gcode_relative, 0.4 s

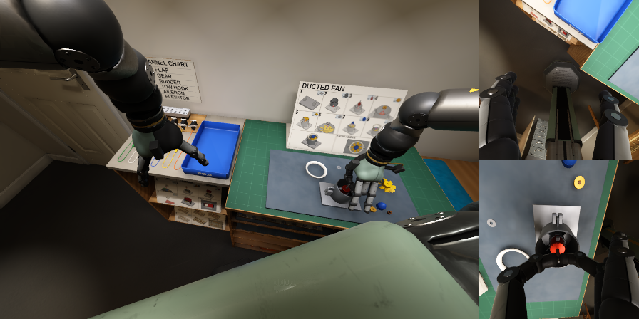R 290 -478 944, -5 3 -100, -94 34 6, 0, tips 0 -11 128, 23 88 141, 0 7 130, -23 83 143. L 405 68 1121, 0 0 -100, 0 -100 0, 126, tips 0 76 145, 23 -74 147, 0 -74 147, -23 -74 147. Base. Camera 125 -23 1470, 59 -17 -79, -28 -96 0

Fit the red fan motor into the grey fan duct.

T1 G91 G1 X0.2 Y-0.6 Z-10.3 A0.0 B0.0 C0.0 S0.0
